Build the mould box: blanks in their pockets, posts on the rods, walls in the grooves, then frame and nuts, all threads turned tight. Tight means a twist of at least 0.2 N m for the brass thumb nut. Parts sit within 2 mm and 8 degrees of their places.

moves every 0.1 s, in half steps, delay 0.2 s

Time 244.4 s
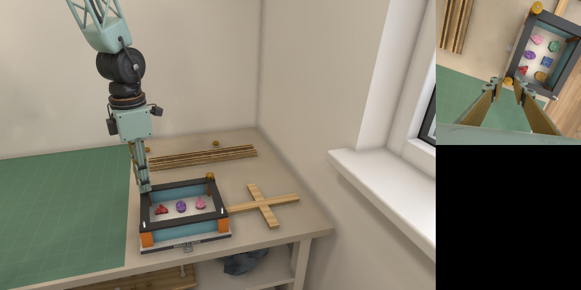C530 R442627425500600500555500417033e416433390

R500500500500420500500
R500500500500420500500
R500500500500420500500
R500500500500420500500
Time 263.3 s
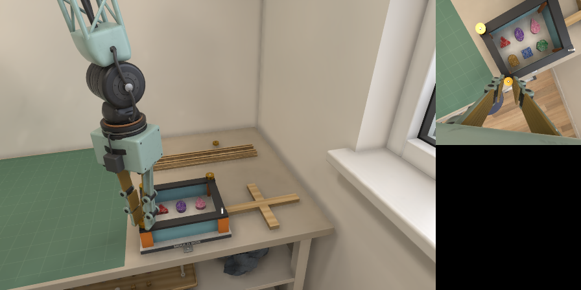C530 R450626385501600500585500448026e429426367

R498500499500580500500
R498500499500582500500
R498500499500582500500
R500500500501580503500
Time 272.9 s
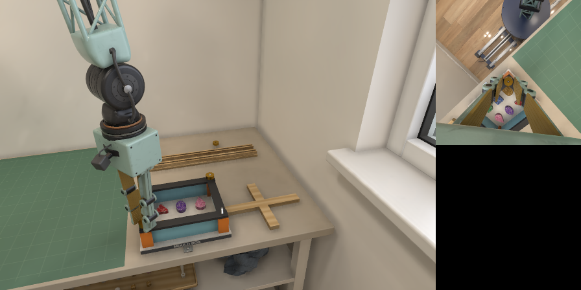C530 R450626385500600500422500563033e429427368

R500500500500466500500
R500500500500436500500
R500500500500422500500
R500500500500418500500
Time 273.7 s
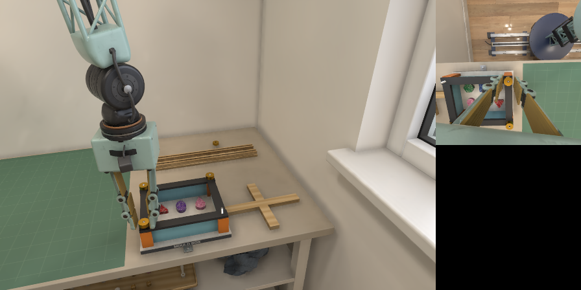C530 R450626385500600500402500480033e429427368

R500500500500420500500
R500500500500420500500
R500500500500420500500
R500500500500420500500
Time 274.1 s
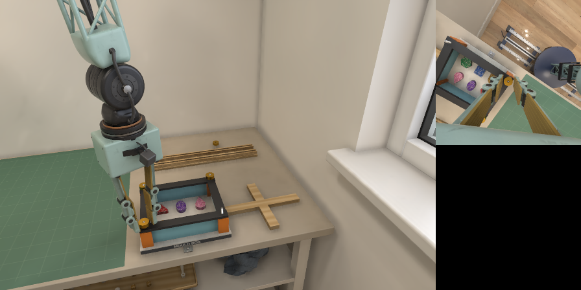C530 R450626385500600500431500427033e429427368

R500500500500420500500
R500500500500420500500
R500500500500420500500
R500500500500420500500
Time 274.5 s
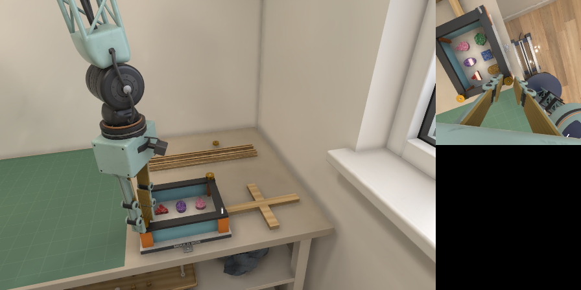C530 R450626385500600500486500401033e429427368

R500500500500420500500
R500500500500420500500
R500500500500420500500
R500500500500420500500
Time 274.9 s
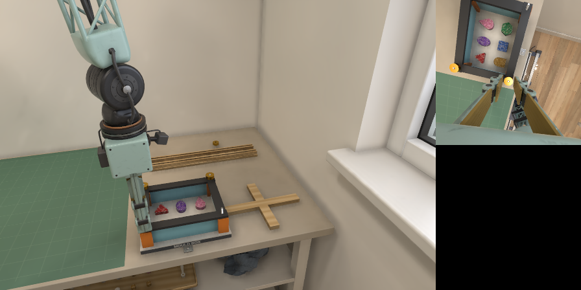C530 R450626385500600500545500411033e429427368

R500500500500420500500
R500500500500420500500
R500500500500420500500
R500500500500420500500
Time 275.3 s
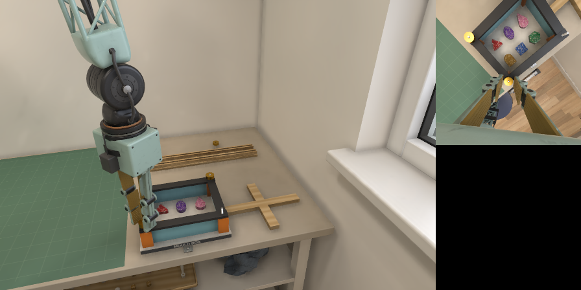C530 R450626385500600500588500453033e429427368

R500500500500420500500
R500500500500420500500
R500500500500420500500
R500500500500420500500
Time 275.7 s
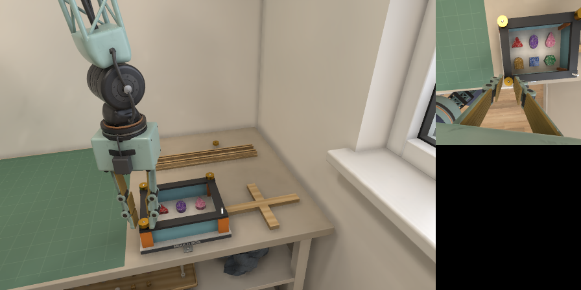C530 R450626385500600500599500513033e429427368

R501500498500420500500
R500500500500420500500
R500500500500420500500
R500500500500420500500
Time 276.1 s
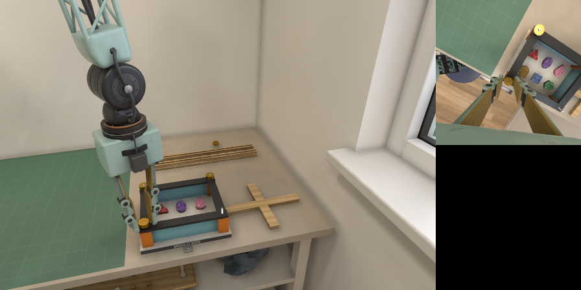C530 R450626385500600500573500568033e429427368

R500500500500420500500
R498500499500420500500
R498500499500422500500
R500500500502440501500
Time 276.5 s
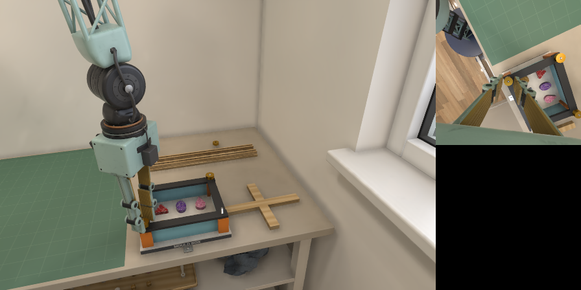C530 R450626385500600500521500598033e429427368

R502500501502464501467
R501500498500494500500
R500500500500518500500
R500500500500546500500
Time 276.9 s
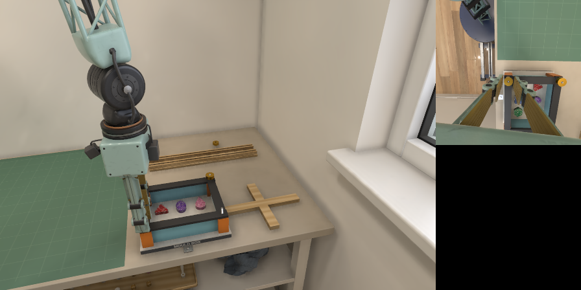C530 R450626385500600500492500600031e429427368

R500500500500570500500
R500500500498580499500
R500500500498580499500
R500500500500580500500
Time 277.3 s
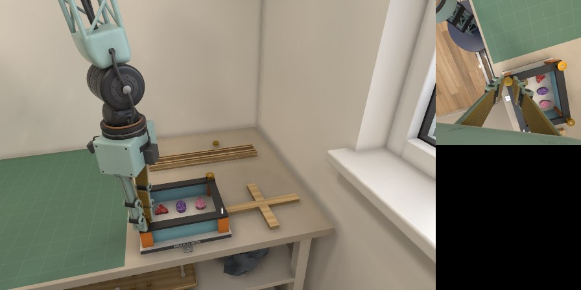C530 R450626385500600500536500593024e429427368

R501500498502580501500
R501500498500582500500
R501500498498582499500
R500500500498580499500
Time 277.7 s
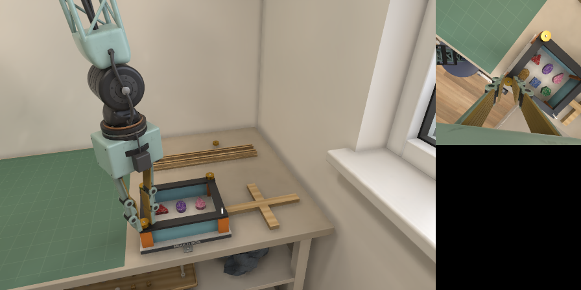C530 R450626385500600501583500555024e429427368

R498500499502580501500
R499500497500580500500
R501500498499580502500
R499500497499580502500
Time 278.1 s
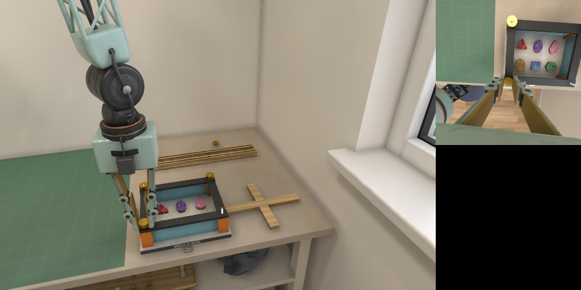C530 R450626386500600501600500498024e429427368

R499500497500580500500
R498500499500580500500
R498500499499580502500
R498500499499580502500
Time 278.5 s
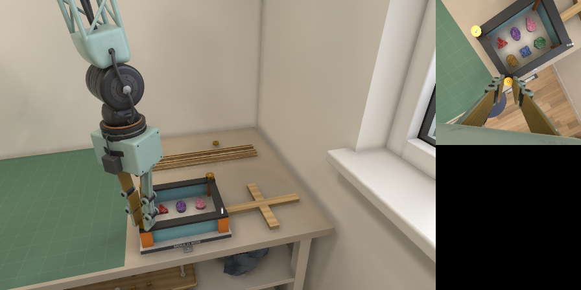C530 R450626385500600501581500441024e429427368

R498500499499580502500
R498500499500580500500
R498500499500582500500
R498500499499582502500
